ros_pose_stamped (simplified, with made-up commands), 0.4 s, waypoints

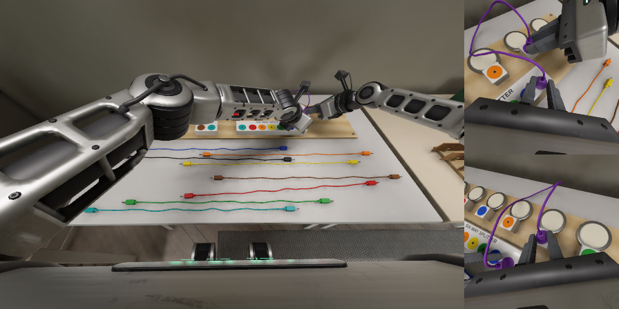R 608 -315 59, 58 40 -71, 57 -82 0, 22. L 530 -258 62, 40 -58 -71, -82 -57 0, 22. Base. Head -1 55. Camera 112 -1 465, 57 -1 -82, -1 -100 0
right_pose: {position: {x: 0.6082, y: -0.3146, z: 0.0586}, orientation: {x: -0.882, y: -0.276, z: -0.364, w: 0.113}}
right_gripper: {position: 0.0217}
left_pose: {position: {x: 0.5295, y: -0.2575, z: 0.0625}, orientation: {x: 0.818, y: -0.429, z: 0.340, w: 0.178}}
left_gripper: {position: 0.0217}
base: {forward: 0.0000, left: 0.0000, turn_left: 0.000}
head: {pan: -0.014, tilt: 0.961}

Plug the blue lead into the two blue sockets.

right_pose: {position: {x: 0.5597, y: -0.3151, z: 0.1406}, orientation: {x: -0.888, y: -0.306, z: -0.332, w: 0.091}}
left_pose: {position: {x: 0.5042, y: -0.1688, z: 0.1433}, orientation: {x: 0.824, y: -0.452, z: 0.306, w: 0.153}}
